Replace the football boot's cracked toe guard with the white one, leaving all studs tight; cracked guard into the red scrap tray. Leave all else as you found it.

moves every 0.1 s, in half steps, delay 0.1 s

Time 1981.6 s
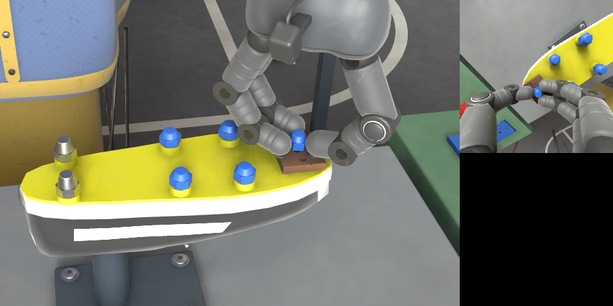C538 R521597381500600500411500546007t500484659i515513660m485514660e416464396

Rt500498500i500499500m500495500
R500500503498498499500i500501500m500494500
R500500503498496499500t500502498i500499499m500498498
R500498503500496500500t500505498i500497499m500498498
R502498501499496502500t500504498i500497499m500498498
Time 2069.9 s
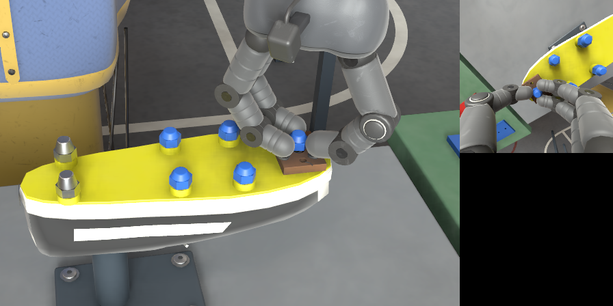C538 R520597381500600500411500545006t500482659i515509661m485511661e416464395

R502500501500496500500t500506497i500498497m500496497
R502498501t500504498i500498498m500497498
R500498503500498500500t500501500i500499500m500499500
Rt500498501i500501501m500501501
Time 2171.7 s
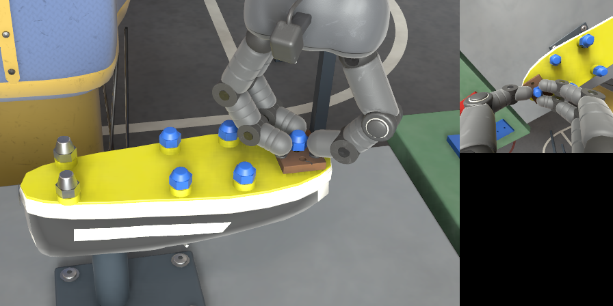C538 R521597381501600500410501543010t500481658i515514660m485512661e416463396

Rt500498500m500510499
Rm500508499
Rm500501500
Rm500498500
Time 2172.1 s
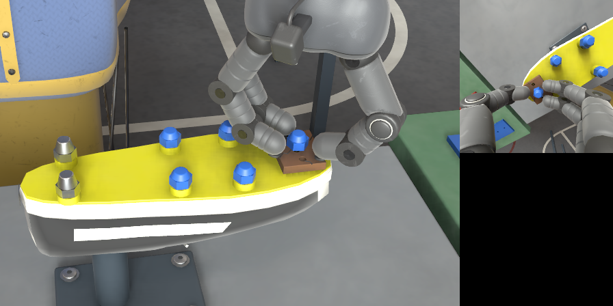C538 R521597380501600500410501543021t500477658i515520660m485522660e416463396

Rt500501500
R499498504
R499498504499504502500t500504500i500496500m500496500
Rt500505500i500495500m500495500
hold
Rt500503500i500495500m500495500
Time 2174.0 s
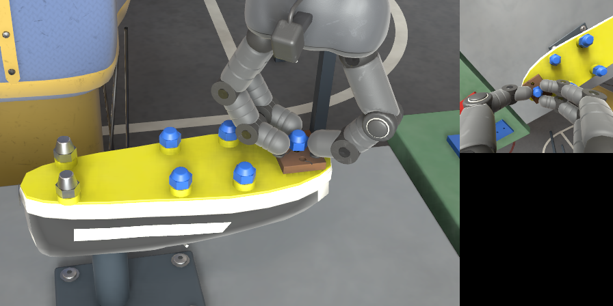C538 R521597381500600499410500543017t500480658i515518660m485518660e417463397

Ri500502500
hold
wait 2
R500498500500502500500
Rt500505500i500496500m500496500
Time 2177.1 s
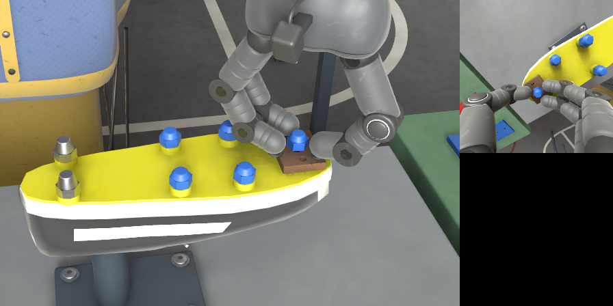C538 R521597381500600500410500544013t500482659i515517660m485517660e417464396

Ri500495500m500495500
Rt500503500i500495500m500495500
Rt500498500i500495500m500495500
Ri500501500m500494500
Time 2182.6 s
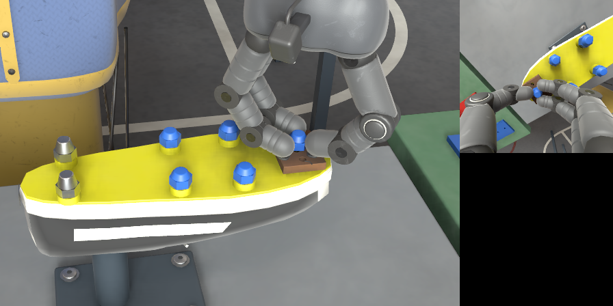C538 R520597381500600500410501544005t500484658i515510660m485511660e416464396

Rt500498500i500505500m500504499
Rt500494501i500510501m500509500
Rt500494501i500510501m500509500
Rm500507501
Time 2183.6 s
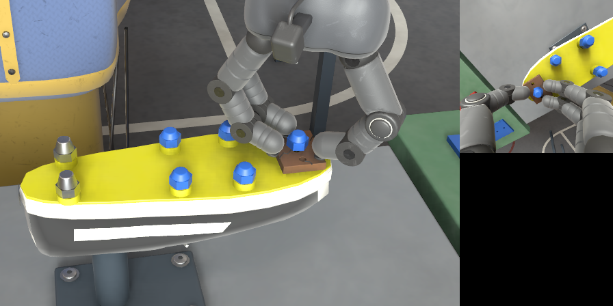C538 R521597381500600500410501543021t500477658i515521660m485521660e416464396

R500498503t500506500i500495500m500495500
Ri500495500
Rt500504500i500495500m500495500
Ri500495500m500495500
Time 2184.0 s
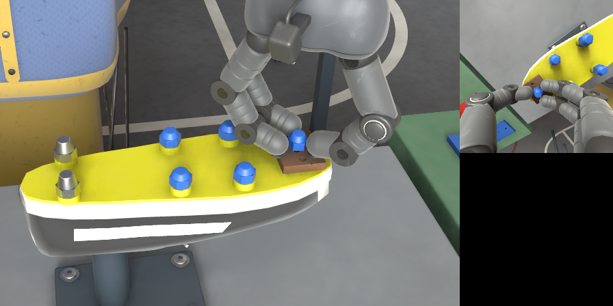C538 R521597381500600500411500545010t500483658i515515660m485516660e416464396

Rt500503500i500495500m500495500
Rt500498500i500495500m500495500
Ri500499500m500495500
Rm500495500
R500498503500498500500t500502499i500498499m500499499
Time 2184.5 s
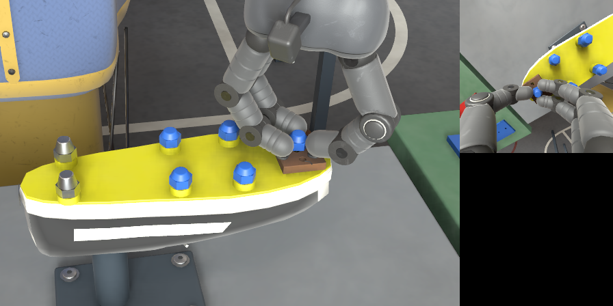C538 R520597381500600500411500545006t500482659i515511661m485511661e416464396

R500498503500496500500t500505498i500497498m500498498
Rt500505498i500496498
R500498500500498500500t500502499i500500499m500501499
Rt500497500i500506500m500506500
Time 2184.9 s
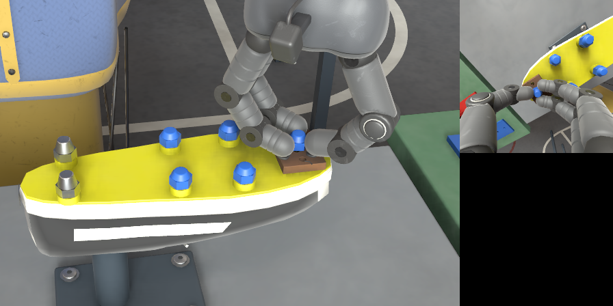C538 R521597381500600500410500543004t500484658i515511660m485511660e416464396

R499498502t500494500i500509500m500509500
Rt500494500i500509500m500509500
hold
R500498503m500502500
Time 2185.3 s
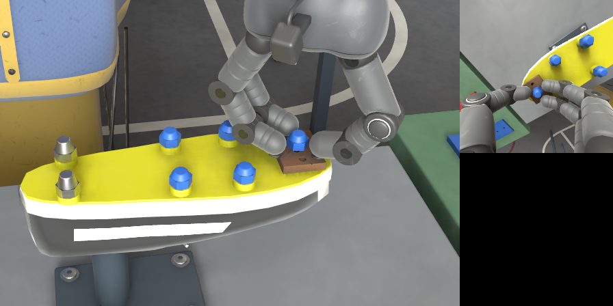C538 R520597381500600500410500543018t500479658i515519660m485519660e416464396

hold
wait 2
R500498503499502502500
R500498503499504502500t500505500i500496500m500496500
Rt500506500i500495500m500495500
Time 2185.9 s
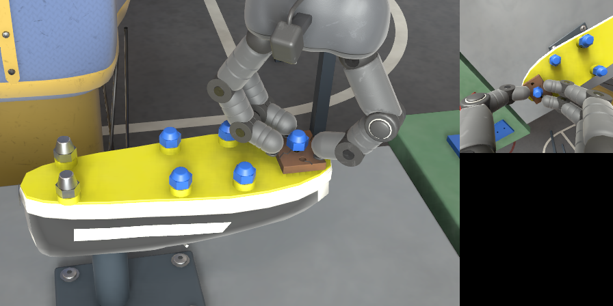C538 R521597381500600499410500544019t500479658i515520660m485520660e417464396

Ri500495500m500495500
Rt500503500i500495500m500495500
Rt500503500i500495500m500495500
Ri500495500m500495500
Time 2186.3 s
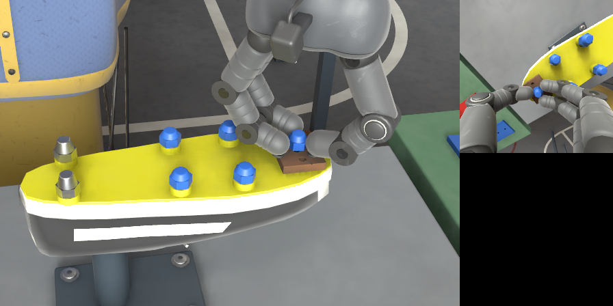C538 R521597381500600499411500545009t500484658i515515660m485514660e417464396

Rt500498500i500495500m500495500
Rt500497500i500500499m500495500
Rt500501499i500499499m500499499
R502498501500498500500t500504499i500498499m500499499
Rt500505498i500496499m500498498
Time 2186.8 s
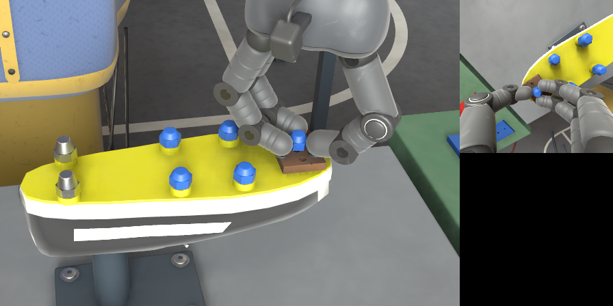C538 R520597381500600499410500545006t500482658i515512660m485510661e417464396

R502498501500498500500t500502499i500498499m500498499
Rt500499500i500500499m500499500
Rt500498500i500501500m500501500
Rt500496500i500503500m500502500
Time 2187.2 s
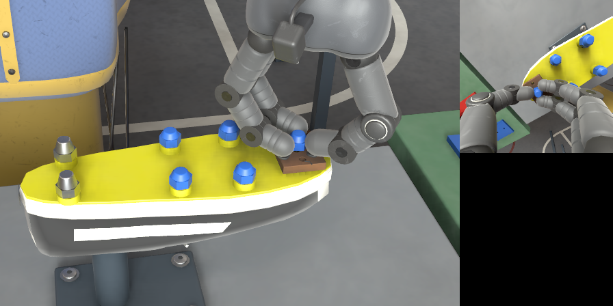C538 R521597381500600500410500543005t500484658i515512660m485511660e417464396

Rt500495500i500504500m500503500
Rt500495500i500505500m500504500
Ri500507500m500510500
Rm500510499
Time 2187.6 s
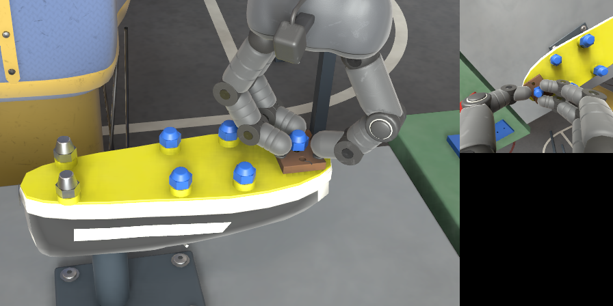C538 R521597381500600500410500543013t500479658i515516660m485514661e417464396

Ri500503500m500506499
Rm500501500
hold
Rm500498500
R498498503m500499500
R496498502500502500500t500504501i500496500m500496500
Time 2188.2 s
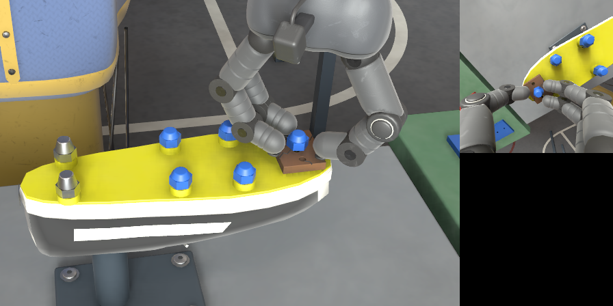C538 R521597381500600500410500543021t500477658i515521660m485521660e417464396

Rt500505501i500495500m500495500
Ri500495500m500495500
Rt500504500i500495500m500495500
Rt500503500i500495500m500495500
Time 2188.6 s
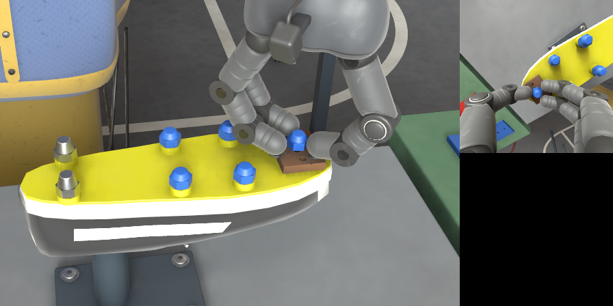C538 R520597381500600500410500544012t500482659i515516660m485516660e417464396

Rt500504500i500495500m500495500
Rt500498500i500495500m500495500
Ri500495500m500495500
Ri500500499m500494500
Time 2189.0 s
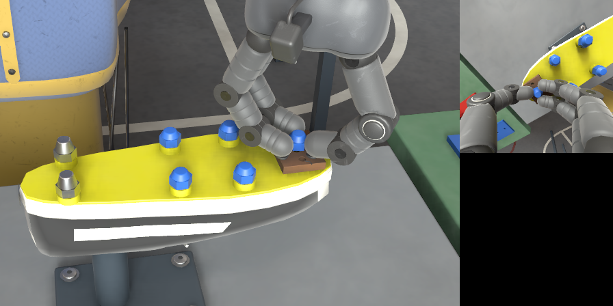C538 R520597381500600500410500544006t500484659i515511660m485512661e417464396

Rt500504499i500500499m500499499
R502498501500498500500t500506498i500498499m500498498
Rt500505498i500498499
Rt500500499i500499500m500499500
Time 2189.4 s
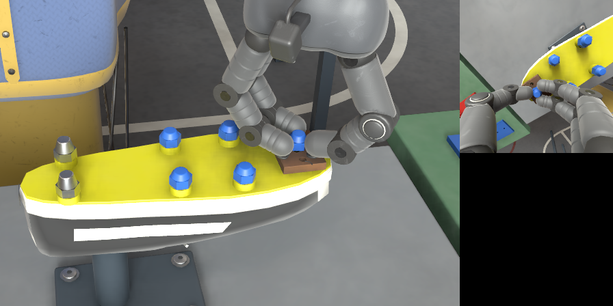C538 R520597381500600500410500543004t500484659i515510660m485511661e417464396

Rt500497500i500501500m500500501
Rt500495500i500503500m500501500
Rt500495500i500504500m500503500
Rt500494500i500505500m500504500
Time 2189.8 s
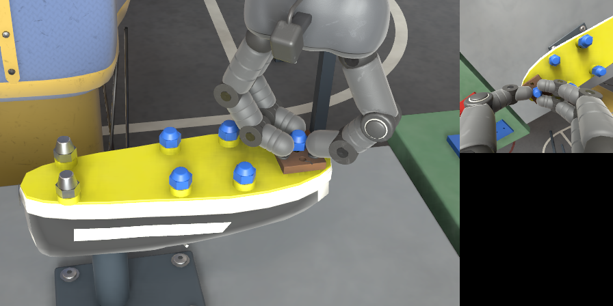C538 R520597381500600500410500543008t500481659i515511660m485511661e417464396

Ri500508500m500511499
Rt500499500i500507500m500511499
Rt500502500m500507499
Rt500502500m500501500
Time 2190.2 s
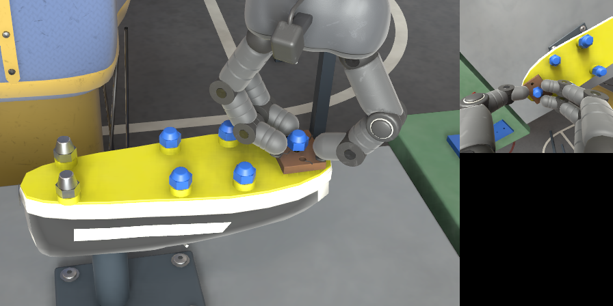C538 R520597381500600500410500543021t500476659i515518660m485520660e417464396

Rm500498500
hold
hold
R502498501500502500500t500504500i500496500m500496500
Rt500505500i500495500m500495500
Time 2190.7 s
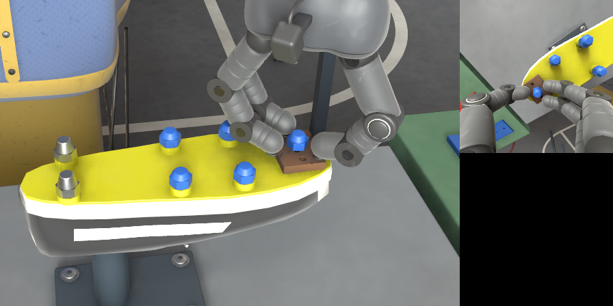C538 R520597381500600500410500543020t500478659i515520660m485521660e417464396

R500498503500502500500i500495500m500495500
Rt500504500i500495500m500495500
Rt500503500i500495500m500495500
Rt500503500i500495500m500495500
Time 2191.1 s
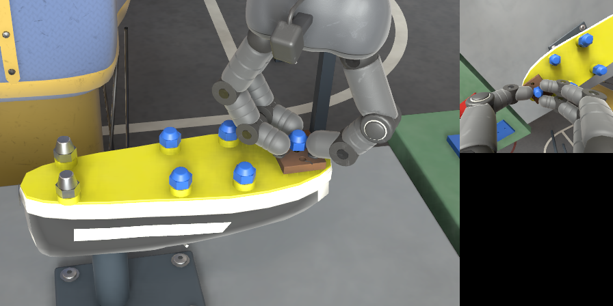C538 R521597381500600500411500545009t500483659i515514660m485515660e417464396

Rt500499500i500495500m500495500
Ri500500499m500495500
Rt500500499i500499499m500498499
R502498501498498499500t500503499i500498499
Rt500505498i500497499m500498498
R499498502500498500500t500503499i500498499m500498499
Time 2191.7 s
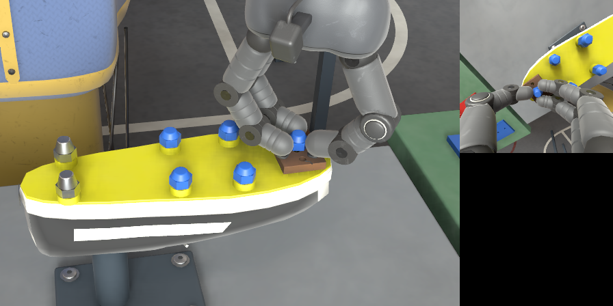C538 R521597381500600500410500544005t500484659i515511660m485511660e417464396

Rt500500499i500499500m500499500
Rt500498500i500501500m500501500
Rt500496500i500503500m500502500
Rt500495500i500504500m500504500
Rt500495500i500505500m500505500
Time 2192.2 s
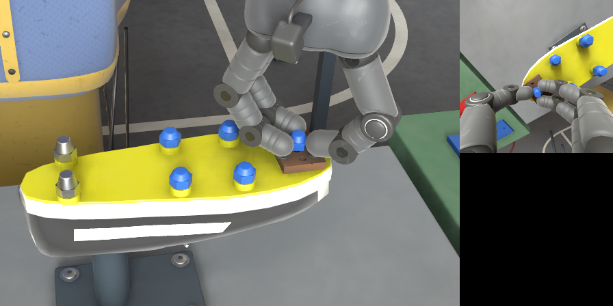C538 R520597381500600500410500543007t500482659i515512660m485512660e416464396

Ri500507500m500509500
R500498503m500507500
Rm500504500
hold
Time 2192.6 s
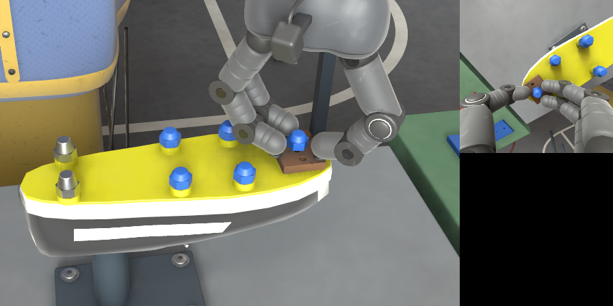C538 R521597381500600500410500543020t500478658i515519660m485521660e417464396

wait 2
R500498503500502500500t500506500i500496500m500495500
R502498501500504500500i500495500
Rt500506500i500495500m500495500
Rt500504500i500495500m500495500
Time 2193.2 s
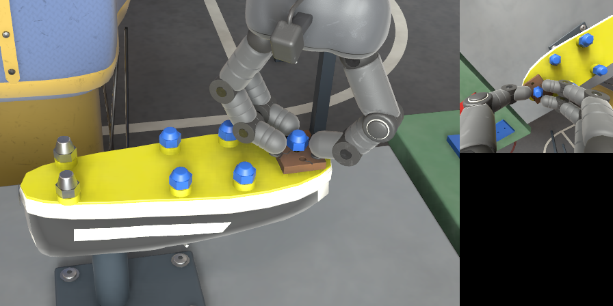C538 R521597381500600500411500545012t500482659i515517660m485517660e417464396

Rt500503500i500495500m500495500
Rt500503500i500495500m500495500
Rt500498500i500499500m500494500
Rm500494499
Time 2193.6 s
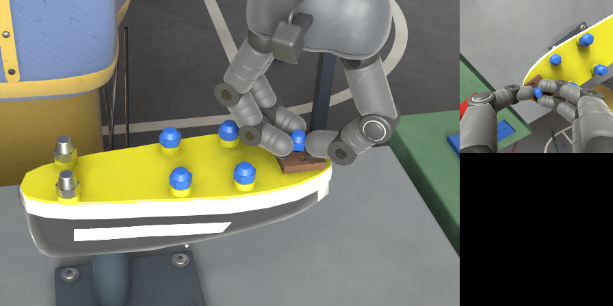C538 R521597381500600500411500545005t500485659i515513661m485513661e417464396

R500498503500498500500t500501499i500498499m500499499
Rt500504498i500497498m500498498
R500498503500498500500t500506497i500495498m500497497
R500498503500498500500t500503498i500497498m500497498
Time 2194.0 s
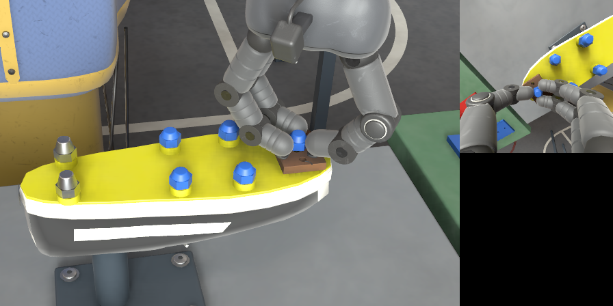C538 R521597381500600500410500544005t500484659i515512660m485511661e417464396

Rt500501500i500499500m500499500
Rt500498501i500501501m500501501
Rt500496500i500503500m500503500
Rt500495500i500504500m500504500
Rt500495500i500505500m500505500
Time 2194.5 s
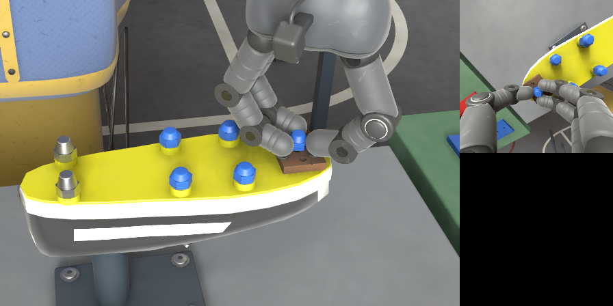C538 R521597381500600500410500543007t500483659i515513661m485512661e417464396

Rt500496500i500508500m500508500
R499498502i500506500
Rt500499500i500503500
Rm500501500
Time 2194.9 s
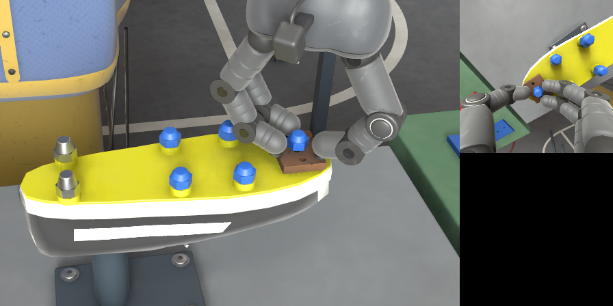C538 R521597381500600500410500543019t500478659i515520660m485520661e417464396

hold
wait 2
R499498502500504500500t500505500i500495500m500495500
Rm500494500
Rt500505500i500494500
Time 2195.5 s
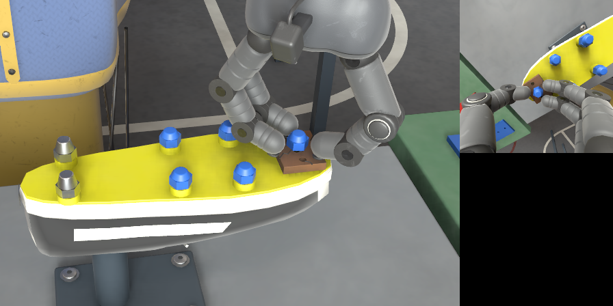C538 R521597381500600500411500545016t500480659i515519661m485519661e416464396

Rt500503500i500494499m500494499
Rt500503500i500494499m500494499
Rt500503500i500495500m500495500
Rt500499500i500495500m500495500
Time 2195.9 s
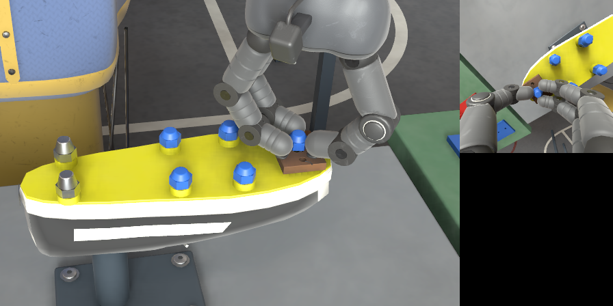C538 R521597381500600500411500545005t500484659i515512660m485512660e416464395

Rt500500499i500499500m500498500
Rt500502498m500498498
R500498500500498500500t500505498i500498498m500498498
R500498500500496500500t500505497i500497497m500497497
Rt500503498i500498498m500497498
Rt500500499i500499500m500499500
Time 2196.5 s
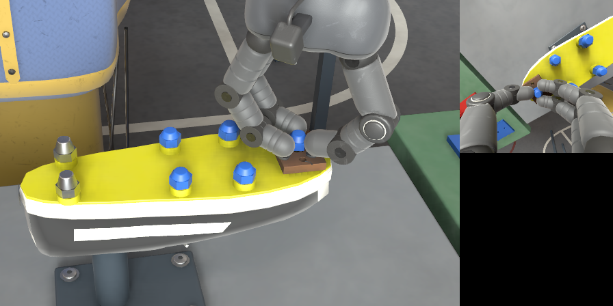C538 R521597381500600500410500543004t500485658i515510660m485511660e416464396

Rt500498500i500501501m500501500
Rt500497500i500503501m500502500
Rt500496500i500504500m500504500
Rt500495500i500505500m500505500
Ri500508500m500509500
Rm500508500
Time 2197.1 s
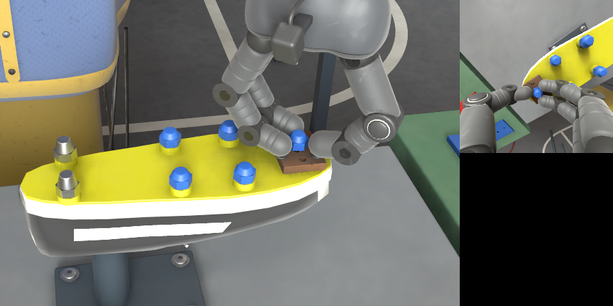C538 R521597380500600500410500543014t500479658i515515660m485516660e416464396

Rm500505500
Rm500501500
Rm500499500
R500498503
hold
R501498506500502500500t500504501i500495500m500496500
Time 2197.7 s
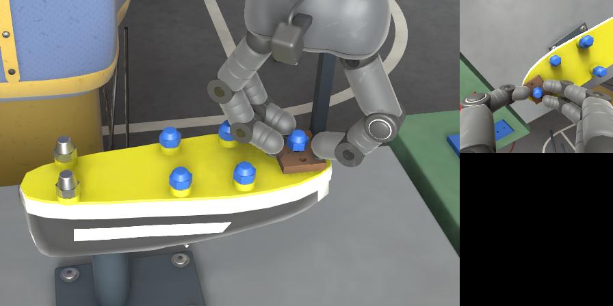C538 R521597380500600500410500543021t500478658i515521660m485521660e416464396

R501498506500504500500t500505501m500495500
R500498503i500495500m500495500
Rt500504500i500495500m500495500
Rt500503500i500495500m500495500
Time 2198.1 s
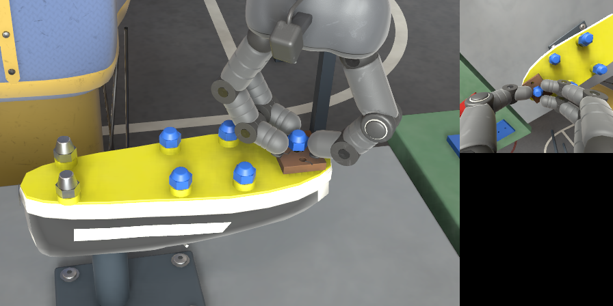C538 R521597381500600500411500545012t500482659i515516660m485517660e416464395

Rt500504500i500495500m500495500
Rt500499500i500499500m500495500
Ri500500499m500494499
Rt500501499i500498499m500499499
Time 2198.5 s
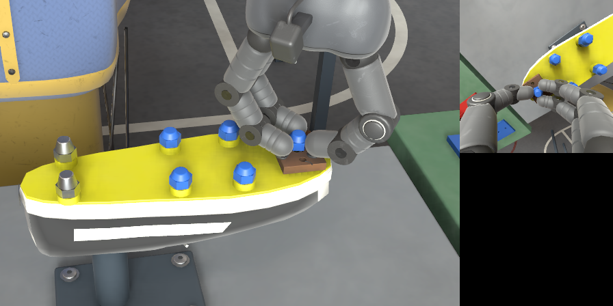C538 R521597381500600500411500545006t500483659i515513661m485511661e416464395

R500498503498498499500t500504498i500496499m500499499
R500498503498496499500t500505497i500496498m500499498
Rt500503498i500497499m500499499
Rt500501500i500500499
Rt500498500i500502500m500501500
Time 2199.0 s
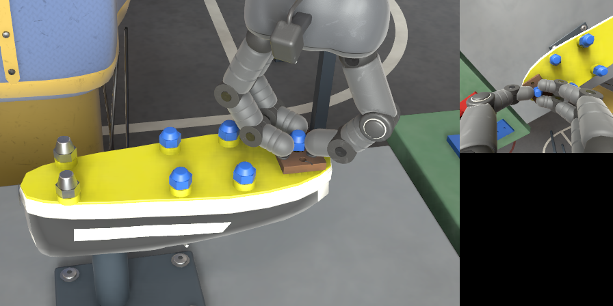C538 R521597381501600500410501543005t500484659i515512660m485511660e416464396

Rt500497500i500503500m500502500
Rt500496500i500504500m500504500
Rt500495500i500505500m500505500
Ri500507500m500508500
Ri500505500
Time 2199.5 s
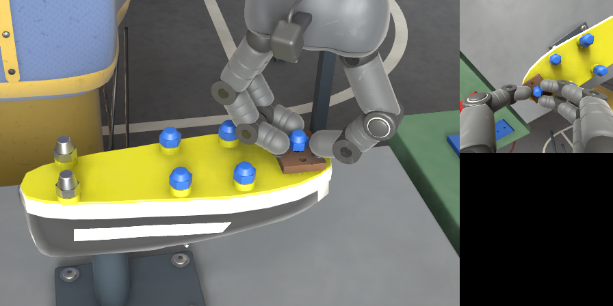C538 R521597381501600500410501543016t500479659i515518660m485516660e416464396

hold
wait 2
R500498500
R498498499500504500500t500506500i500495500m500496500
Rm500495500
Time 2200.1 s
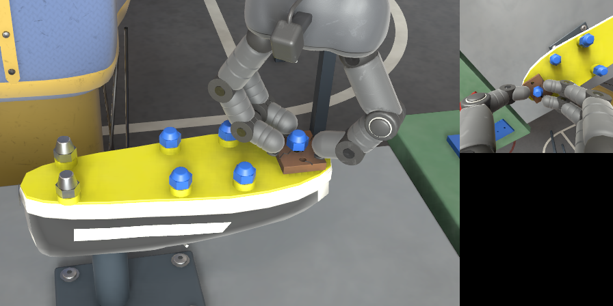C538 R521597381501600500410501543021t500478659i515521660m485521660e416464396

Rt500506500i500495500m500495500
Rt500504500i500494500m500495500
Rt500503500i500495500m500495500
Rt500498500i500494500m500495500
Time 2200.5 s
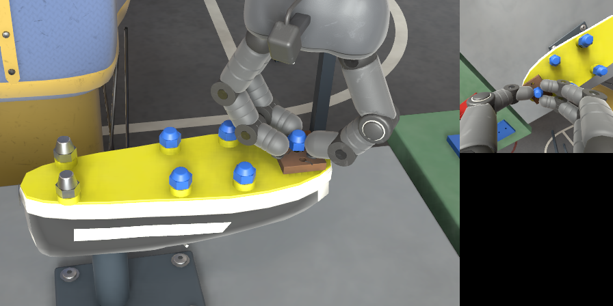C538 R521597380501600500411501545008t500484659i515514661m485515660e416464395

Ri500494500m500495500
Ri500499499m500494499
Rt500501499i500499499m500497499
R502498501500498500500t500503498i500498498
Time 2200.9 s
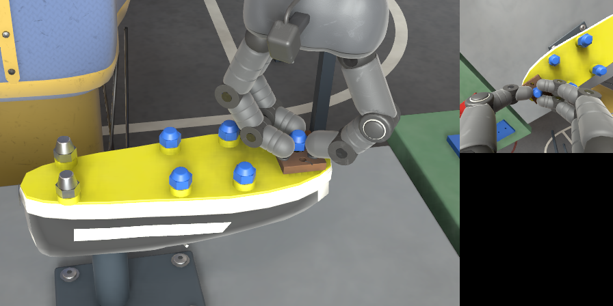C538 R520597381501600500411501545006t500482659i515510661m485511661e416464395

R502498501500496500500t500505498i500496498m500497498
Rt500504498m500497498
Rt500501500i500499500m500499500
Rt500498500i500502500m500501500
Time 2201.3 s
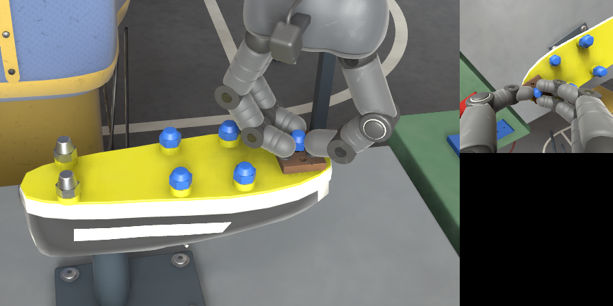C538 R520597381501600500410501543004t500484658i515510660m485512661e416464395

Rt500496500i500503500m500502500
Rt500495500i500504500m500503500
Rt500495500i500505500m500504500
Rt500496500i500510500m500509499
Rt500499500i500508500m500509499
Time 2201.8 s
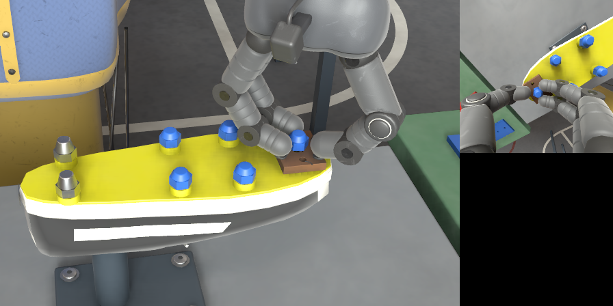C538 R521597380501600500410501543014t500478658i515514660m485515661e416464395

Ri500505500m500505499
Ri500501500m500501500
Rm500499500
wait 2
R500498503499504502500t500504500i500496500m500496500
Rt500505500i500495500m500495500
